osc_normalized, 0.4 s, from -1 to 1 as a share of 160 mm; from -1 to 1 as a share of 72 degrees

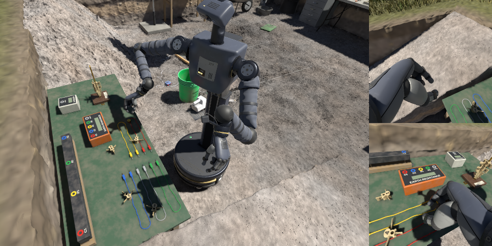R 452 -344 917, 41 18 -89, 40 -92 0, 10, tips 15 28 124, 15 64 125, 6 43 74, -10 40 66, -21 39 59. L 607 330 1128, 44 -26 -86, -46 -89 3, 8, tips 15 -30 124, 16 -63 125, 6 -44 74, -10 -40 66, -21 -39 60. Base. Camera 1019 503 1831, -56 -40 -72, -61 79 4

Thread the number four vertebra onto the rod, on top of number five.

[0.136, 0.279, -0.445, 0.000, 0.000, 0.074, 0.77, -0.003, -0.012, 0.001, -0.001, 0.014, 0.001, 0.000, 0.001, 0.007, 0.000, 0.000, 0.000, 0.000, 0.000, 0.000, 0.000, 0.000, 0.000, 0.000, 0.000, 0.000, 0.83, 0.000, 0.000, 0.000, 0.000, 0.000, 0.000, 0.000, 0.000, 0.000, 0.000, 0.000, 0.000, 0.000, 0.000, 0.000, 0.000, 0.000, 0.000]
